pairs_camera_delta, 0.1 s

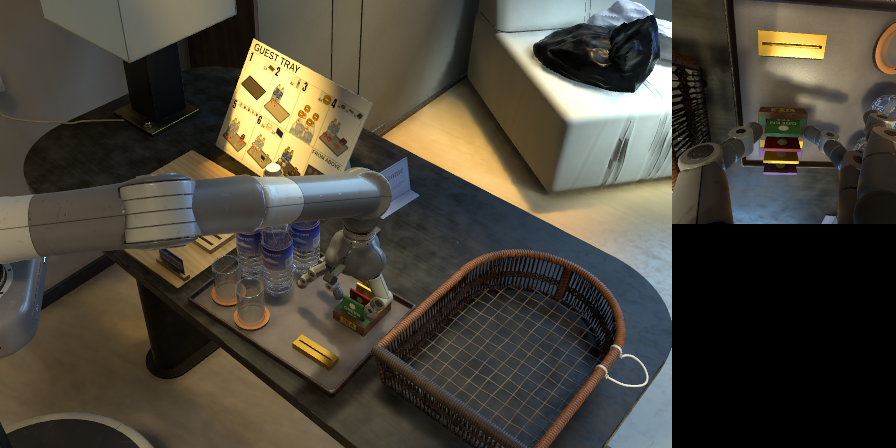R 35 152 1494, -4 74 67, -79 -44 43, 55, tips 0 -41 176, 30 108 170, 0 37 178, -30 109 169. Base. Camera 1934, 2 -75 -66

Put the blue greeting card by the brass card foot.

position x=+1 y=-26 z=-23 grip=+4 thumb thumb_x=+0 thumb_y=-1 thumb_z=+0 index index_x=+0 index_y=+11 index_z=-8 middle middle_x=+0 middle_y=+2 middle_z=+0 ring ring_x=+0 ring_y=+11 ring_z=-8 | base forward=+0 left=+0 turn_left=+0.0
